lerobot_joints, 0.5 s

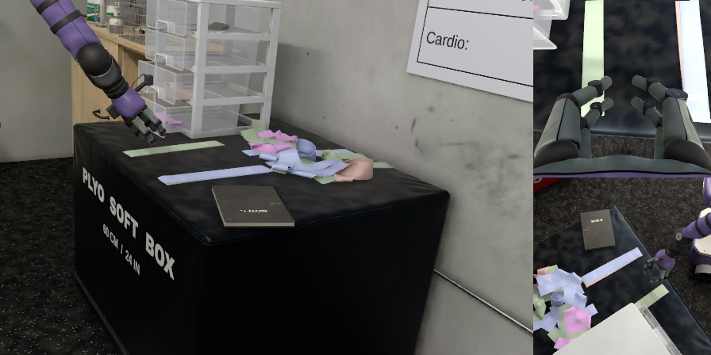R joints -101 65 -40 107 147 22 -13, 317 553 671, 40 47 -78, 76 -65 0, 28, tips 18 -22 146, 18 22 146, -18 22 147, -18 -22 147. Torso joints 442. Camera 838 -770 1068, -15 93 -33, 98 19 10
{"j1.pos": -101.0, "j2.pos": 65.4, "j3.pos": -40.4, "j4.pos": 106.9, "j5.pos": 147.4, "j6.pos": 21.5, "j7.pos": -13.5, "grip.pos": 22, "thumb_x.pos": 18.4, "thumb_y.pos": -21.8, "thumb_z.pos": 146.5, "index_x.pos": 18.4, "index_y.pos": 22.2, "index_z.pos": 146.5, "middle_x.pos": -18.4, "middle_y.pos": 22.0, "middle_z.pos": 146.6, "ring_x.pos": -18.4, "ring_y.pos": -22.3, "ring_z.pos": 147.0, "t1.pos": 442.0}

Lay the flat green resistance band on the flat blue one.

{"j1.pos": -106.7, "j2.pos": 67.9, "j3.pos": -40.8, "j4.pos": 100.9, "j5.pos": 144.2, "j6.pos": 16.0, "j7.pos": -4.6, "grip.pos": 22, "thumb_x.pos": 18.4, "thumb_y.pos": -21.5, "thumb_z.pos": 146.6, "index_x.pos": 18.4, "index_y.pos": 21.5, "index_z.pos": 147.1, "middle_x.pos": -18.4, "middle_y.pos": 21.7, "middle_z.pos": 146.6, "ring_x.pos": -18.4, "ring_y.pos": -22.2, "ring_z.pos": 147.1, "t1.pos": 442.6}
